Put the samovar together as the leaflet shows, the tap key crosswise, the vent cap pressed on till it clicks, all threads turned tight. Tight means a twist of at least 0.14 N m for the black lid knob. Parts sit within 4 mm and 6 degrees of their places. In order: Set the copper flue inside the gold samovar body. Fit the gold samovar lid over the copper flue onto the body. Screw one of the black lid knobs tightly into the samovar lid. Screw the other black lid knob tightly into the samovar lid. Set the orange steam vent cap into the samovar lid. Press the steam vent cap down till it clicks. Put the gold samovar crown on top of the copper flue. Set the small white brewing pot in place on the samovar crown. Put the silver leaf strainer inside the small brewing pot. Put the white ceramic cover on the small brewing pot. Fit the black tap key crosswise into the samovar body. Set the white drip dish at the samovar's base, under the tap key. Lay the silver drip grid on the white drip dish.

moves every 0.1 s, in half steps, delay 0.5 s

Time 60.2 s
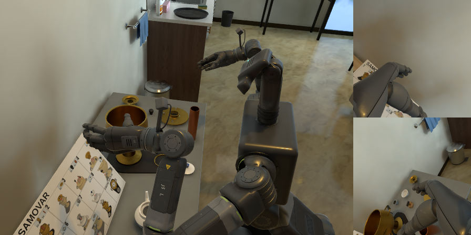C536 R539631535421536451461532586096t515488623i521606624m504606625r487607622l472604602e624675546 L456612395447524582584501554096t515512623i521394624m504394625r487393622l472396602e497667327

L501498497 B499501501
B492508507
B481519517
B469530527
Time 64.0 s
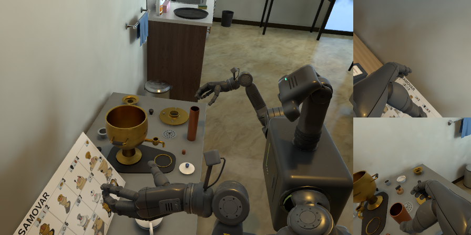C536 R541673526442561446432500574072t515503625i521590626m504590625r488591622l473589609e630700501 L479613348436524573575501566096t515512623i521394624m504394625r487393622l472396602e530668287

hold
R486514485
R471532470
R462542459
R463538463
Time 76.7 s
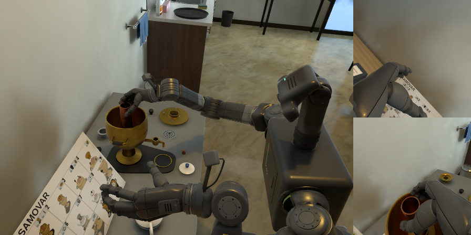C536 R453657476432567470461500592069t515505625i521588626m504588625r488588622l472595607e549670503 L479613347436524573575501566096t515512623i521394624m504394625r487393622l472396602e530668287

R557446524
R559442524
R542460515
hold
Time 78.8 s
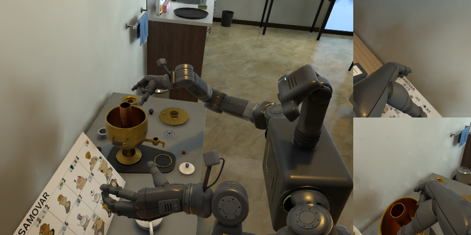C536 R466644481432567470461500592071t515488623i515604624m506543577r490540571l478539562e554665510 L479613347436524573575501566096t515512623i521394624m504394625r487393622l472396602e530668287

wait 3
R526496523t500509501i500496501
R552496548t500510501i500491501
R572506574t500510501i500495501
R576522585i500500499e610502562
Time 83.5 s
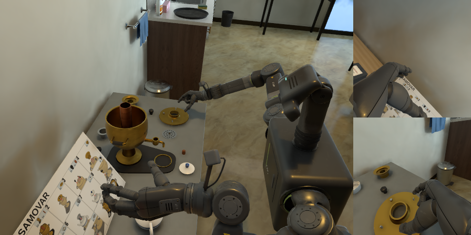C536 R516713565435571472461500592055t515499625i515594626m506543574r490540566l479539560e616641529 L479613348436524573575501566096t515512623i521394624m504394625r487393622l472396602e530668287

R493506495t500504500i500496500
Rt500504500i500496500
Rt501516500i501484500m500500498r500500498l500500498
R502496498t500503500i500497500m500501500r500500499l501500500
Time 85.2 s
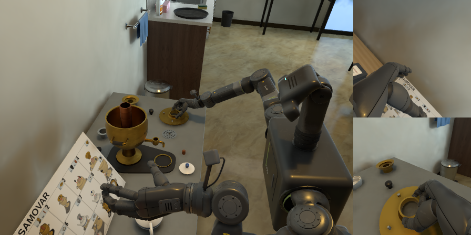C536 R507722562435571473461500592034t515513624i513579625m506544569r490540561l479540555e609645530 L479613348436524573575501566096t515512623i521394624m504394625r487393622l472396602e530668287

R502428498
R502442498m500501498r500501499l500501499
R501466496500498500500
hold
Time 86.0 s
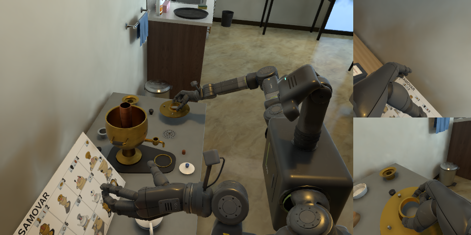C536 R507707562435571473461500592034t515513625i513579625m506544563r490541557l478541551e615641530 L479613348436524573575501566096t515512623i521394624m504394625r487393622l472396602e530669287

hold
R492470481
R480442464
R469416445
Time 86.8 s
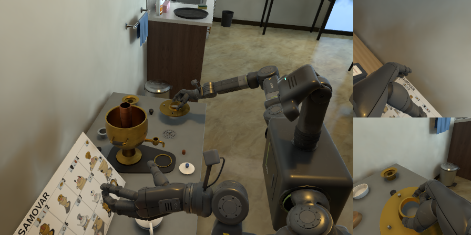C536 R506704560436571472460500592034t514514624i513580625m506545563r490542556l478542551e616640529 L479613348436524573575501566096t515512623i521394624m504394625r487393622l472396602e530669287

R455408434
R452408433t511537490
R450410431500498500500
R448412432t513537490
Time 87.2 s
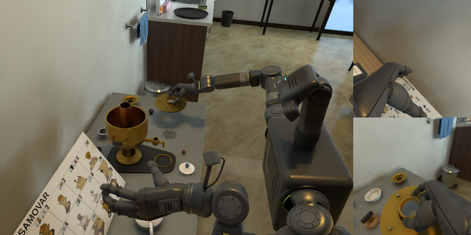C536 R499688549436571472460500592033t511514624i521579626m506545563r490543556l478542551e617640529 L479613348435524573575501566096t515512623i521394624m504394625r487393622l472396602e530669287

R446416432
R444418431500498502500
R442422431e412496493
R439422430
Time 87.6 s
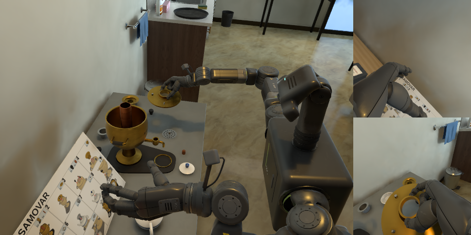C536 R491671537436571472460500592033t510514624i522579626m506545563r490543556l478542551e609642530 L479613348436524573575501566096t515512623i521394624m504394625r487393622l472396602e530668287

R437426428500498500500t508538489
R436432424
R435438420
R434444416500498502500
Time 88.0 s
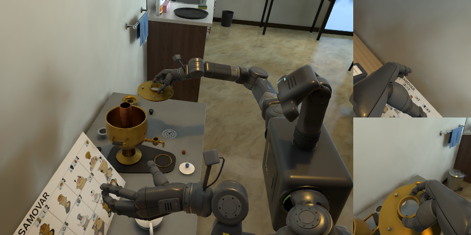C536 R480657524436571471459500591034t515514624i522579626m506545563r490543556l478542551e594643530 L479613348436524573575501566096t515512623i521394624m504394625r487393622l472396602e530668287

R435452412
R442466406e414478454
R451480398e424480453
R470502400t506538489e442492462
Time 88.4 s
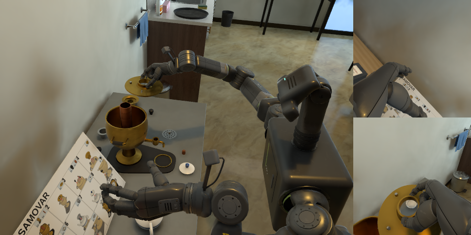C536 R467644511437572470458500591034t518513625i522579626m506545563r490543556l478542551e575641525 L479613348436524573575501566096t515512623i521394624m504394625r487393622l472396602e530668287

R488520408500498502500e459502470
R506532427
R515532446
R514522470
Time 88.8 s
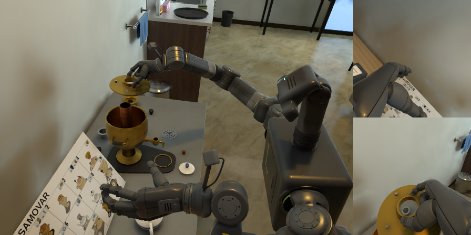C536 R455636494437571470457500590034t519513625i521579626m506545563r490543556l478542551e558637517 L479613348435524573575501566096t515512623i521394624m504394625r487393622l472396602e529668287

hold
hold
hold
hold
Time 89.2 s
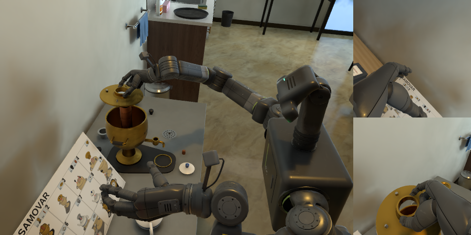C536 R452640478436571470456499590034t521513625i521579626m506545563r490543556l478542551e553638513 L479613347436524573575501566096t515512623i521394624m504394625r487393622l472396602e530668287

hold
R504496501
hold
hold
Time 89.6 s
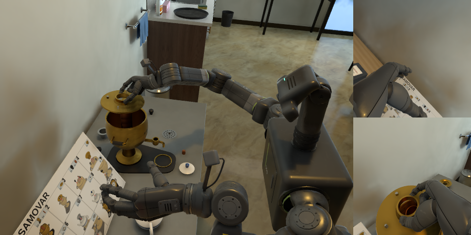C536 R453643475437571469456500590034t521513625i521579626m506545563r490543556l478542551e553639513 L479613347436524573575501566096t515512623i521394624m504394625r487393622l472396602e530668287

hold
R511508502501500494500
R515520505502502491500
R515524505502502491500
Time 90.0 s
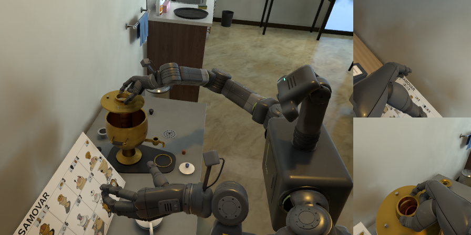C536 R454643475437571469456500590034t521513625i521579626m506545563r490543556l478542551e553639513 L479613347436524573575501566096t515512623i521394624m504394625r487393622l472396602e530668287

R509520502
R504516499
R502514500
R502508500
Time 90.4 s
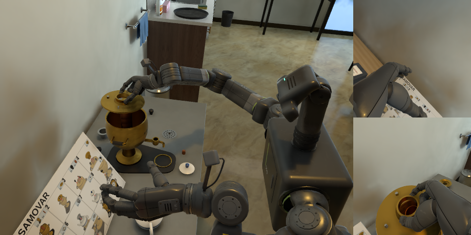C536 R454644476438572470456500590034t522513625i521579626m506545563r490543556l478542551e553639513 L479613347436524573575501566096t515512623i521394624m504394625r487393622l472396602e530668287

hold
hold
hold
R504510499
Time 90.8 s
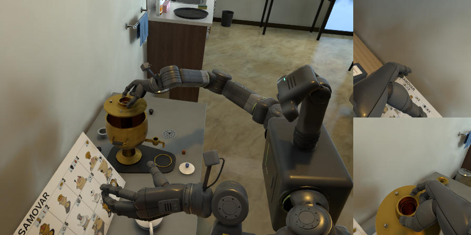C536 R456649476440574471457501590034t522513625i521579626m506545563r490543556l478542551e554641514 L479613347436524573575501566096t515512623i521394624m504394625r487393622l472396602e530668287

R504526501500502500500
R504536501
R502534502
R502526500e505508503
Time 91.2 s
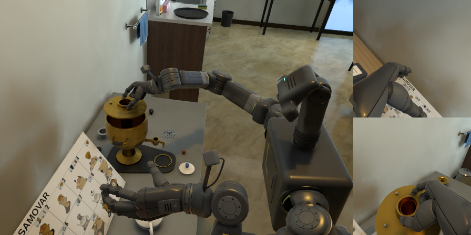C536 R456650476440574471457501590034t522513625i521579626m506545563r490543556l478542551e554641514 L479613347436524573575501566096t515512623i521394624m504394625r487393622l472396602e530668287

R502520500e505504503
R504512499
R504512501
R502510500
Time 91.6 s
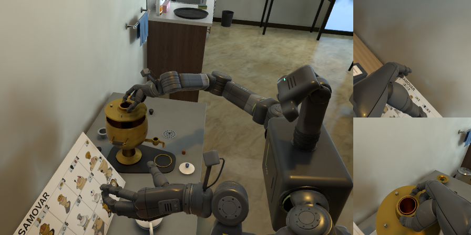C536 R456655476440574471458501591034t522513625i521579626m506545563r490543556l478542551e555644514 L479613347436524573575501566096t515512623i521394624m504394625r487393622l472396602e530668287

R502508500
R502502500
hold
hold
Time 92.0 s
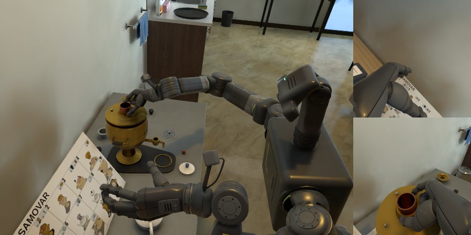C536 R456660476440574471458501591034t522513625i521579626m506545563r490543556l478542551e555645515 L479613347436524573575501566096t515512623i521394624m504394625r487393622l472396602e530668287

Rt502538489
hold
R502498500t501520497i497479496
Rt501500500i500499500
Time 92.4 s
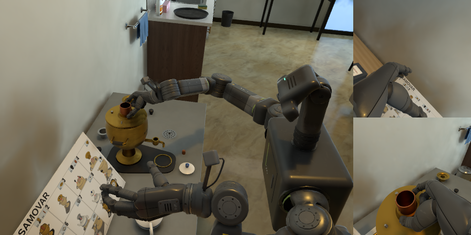C536 R456662476440574471458501591034t522513625i521579626m506545563r490543556l478542551e555646515 L479613347436524573575501566096t515512623i521394624m504394625r487393622l472396602e530668287

Rt501499500i501501500
Rt502499500i502502500
Rt501499500i501502500
Rt501498499i501502500
Rt498491499i499509500m500499504r500498503l501498502
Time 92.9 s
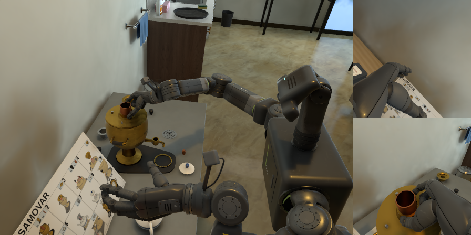C536 R456662476440574471458501591035t520512625i519580626m506545563r490543556l478542551e555646515 L479613347436524573575501566096t515512623i521394624m504394625r487393622l472396602e530668287

Rt496490500i496511500m500499506r500497504l501498503
Rt495493500i495508499m500500507r500498506l501498506
Rt496498500i496501499m500500506r500500504
R506492501t497501500i497499499m500500505r500500503l500499503
R513482505i498499500m500500504r500500502l500500502
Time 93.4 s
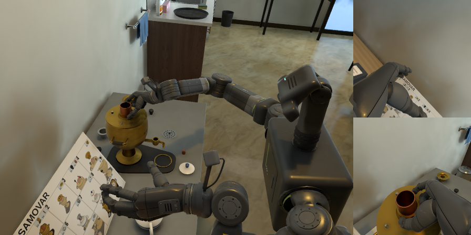C536 R456662476440574471458501591042t522508624i522585626m506544563r490543557l478541551e555646515 L479613347436524573575501566096t515512623i521394624m504394625r487393622l472396602e530668287

R525468511r500500502l500500502
R536456515r500500502
R546444521r500500502
R552436523
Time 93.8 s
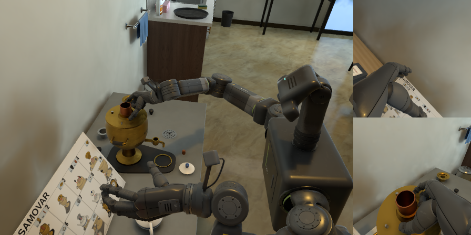C536 R456662476440574471458501591051t516501624i516591625m506544572r490541563l479539557e556646515 L479613347436524573575501566096t515512623i521394624m504394625r487393622l472396602e530668287

R546442521
R527466510
hold
hold
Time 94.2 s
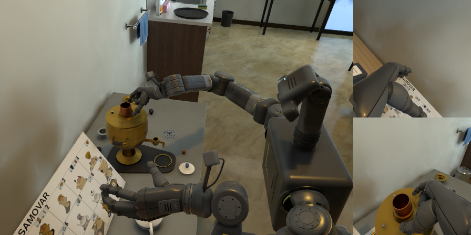C536 R462655479440574471458501591051t515502624i515591625m506544574r490540565l478539559e559644518 L479613347436524573575501566096t515512623i521394624m504394625r487393622l472396602e530668287

hold
hold
R504498499
Ri500501500m500500501
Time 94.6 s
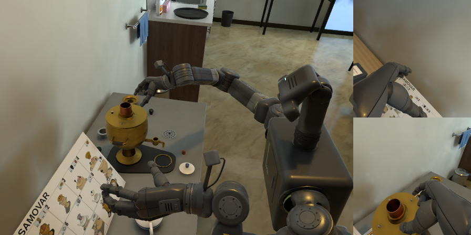C536 R467647482440574471458501591051t515502624i515591625m506544574r490540566l478539559e563641520 L479613347436524573575501566096t515512623i521394624m504394625r487393622l472396602e530668287

Rt500497500i502505500m499500512
Rt500492500i505510500m499511533
Rt500488499i506509500m499541547
Rt500489499i507509499m501555539
Rm501550518
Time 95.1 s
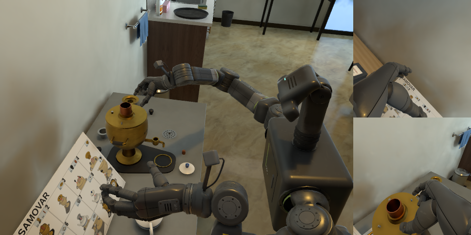C536 R467648482440574471458501591051t515502624i515591625m506544574r490540566l478539559e563641520 L479613347436524573575501566096t515512623i521394624m504394625r487393622l472396602e530668287

Rm501528502
Rm501512499
hold
Rm500502500
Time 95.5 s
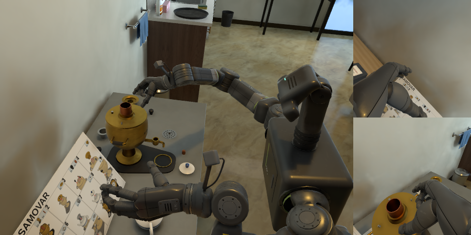C536 R467648482440574471458501591076t515492624i520601625m505565617r490540566l478539559e563641520 L479613347436524573575501566096t515512623i521394624m504394625r487393622l472396602e530668287

hold
R503504514502496498500t500510501i500495501m500494500e511492506
R505516540505492493500t500515501i500489501m500489500
R509532568507486486500t500515501i500488501m500488500
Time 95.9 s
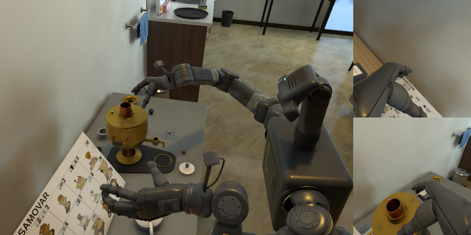C536 R467648482440574471458501591096t515488623i524605624m507606625r490540566l478539559e563641520 L479613347436524573575501566096t515512623i521394624m504394625r487393622l472396602e530668287

R509544586511482483500t500512500i500489500m500488500
R509550594512478481500t500513500i500490500m500488500
R505552597512478481500t500507500i500490500m500488500
R505554595512478481500t500507500i500490500m500488500
R502554594515480482500t500504500i500496500m500495500
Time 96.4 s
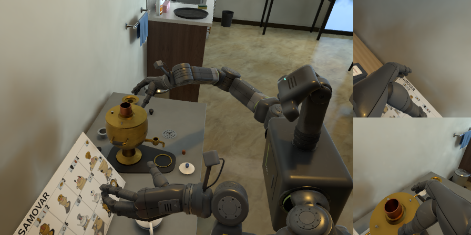C536 R468650486443577471455500589084t515499624i524597626m506598625r490540566l478539559e568641522 L479613347436524573575501566096t515512623i521394624m504394625r487393622l472396602e530668287

R504556593516480482500i500496500m500495500
R502556594516480482500t500499500i500499500m500499500
R502556594516478482500t500508499i500494499m500494499r500500499e504500501
R502556594517478484500t500501500i500498500m500499500r500500501e496502499
